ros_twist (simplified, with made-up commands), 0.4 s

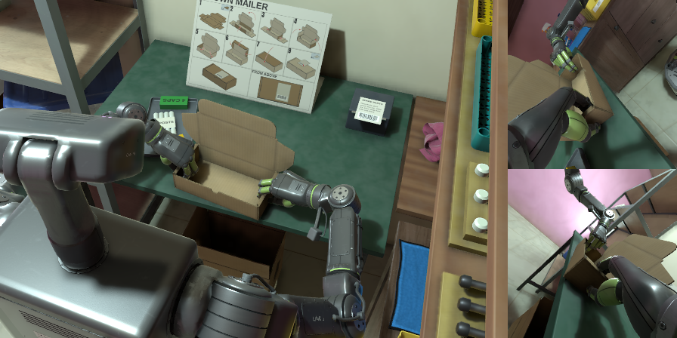R 524 -122 859, 21 49 -84, 3 86 51, 7, tips 14 46 122, 23 68 124, 6 67 124, -10 43 55, -22 42 50. L 524 125 858, 19 -7 -98, 6 100 -5, 4, tips 14 -34 124, 23 -53 124, 6 -54 124, -10 -43 56, -22 -42 51. Base. Camera -257 -344 1889, 63 22 -75, 35 -94 2

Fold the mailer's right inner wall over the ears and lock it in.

right_twist: {linear: {x: 0.000, y: -0.001, z: -0.007}, angular: {x: -0.79, y: 0.11, z: -0.15}}
right_gripper: {position: 0.000}
right_thumb: {thumb_x: 0.000, thumb_y: 0.000, thumb_z: 0.000}
right_index: {index_x: 0.000, index_y: -0.003, index_z: 0.000}
right_middle: {middle_x: 0.000, middle_y: 0.000, middle_z: 0.000}
right_ring: {ring_x: 0.000, ring_y: 0.000, ring_z: 0.000}
right_little: {little_x: 0.000, little_y: 0.000, little_z: 0.000}
left_twist: {linear: {x: 0.000, y: 0.000, z: 0.000}, angular: {x: 0.00, y: 0.00, z: 0.00}}
left_gripper: {position: 0.000}
left_thumb: {thumb_x: 0.000, thumb_y: 0.000, thumb_z: 0.000}
left_index: {index_x: 0.000, index_y: 0.000, index_z: 0.000}
left_middle: {middle_x: 0.000, middle_y: 0.000, middle_z: 0.000}
left_ring: {ring_x: 0.000, ring_y: 0.000, ring_z: 0.000}
left_little: {little_x: 0.000, little_y: 0.000, little_z: 0.000}
cmd_vel: {linear: {x: 0.000, y: 0.000}, angular: {z: 0.000}}
